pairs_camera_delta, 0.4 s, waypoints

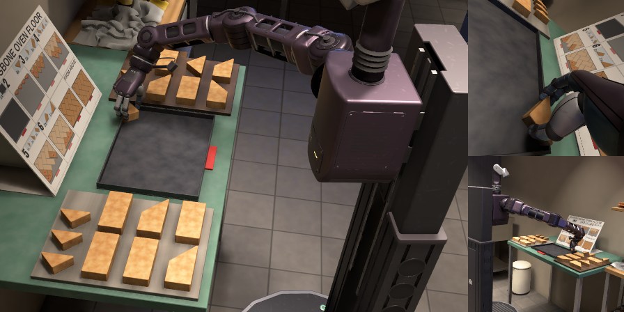R -281 -120 1701, -13 79 60, -54 45 -71, 38, tips 13 12 105, 21 62 105, 4 63 105, -9 35 47, -18 35 43. Base. Camera 1876, 8 -75 -65

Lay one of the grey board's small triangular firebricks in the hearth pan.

position x=+0 y=+0 z=+1 rotation rx=-0.8 ry=-1.1 rz=+1.1 grip=+15 thumb thumb_x=+0 thumb_y=-5 thumb_z=+0 index index_x=-1 index_y=+11 index_z=+0 middle middle_x=+1 middle_y=+9 middle_z=+0 ring ring_x=+0 ring_y=-2 ring_z=+8 little little_x=+1 little_y=-3 little_z=+6 | base forward=+0 left=+0 turn_left=+0.0
